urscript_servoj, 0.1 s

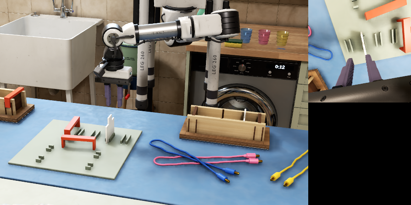R joints -33 108 89 112 73 84 -70, 654 -184 142, -1 1 -100, -13 -99 0, 27. Torso joints 659. Base. Camera 1984 64 721, -92 -8 -39, -10 99 2
servoj([-0.5814, 1.8866, 1.5573, 1.9502, 1.2669, 1.4736, -1.2255])
rq_move(193)
set_torso([0.659])
set_base([0.000, 0.000, 0.0000])

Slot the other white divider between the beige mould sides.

servoj([-0.5363, 1.8676, 1.5933, 1.9325, 1.2971, 1.4487, -1.2467])
set_base([0.000, 0.000, 0.0001])
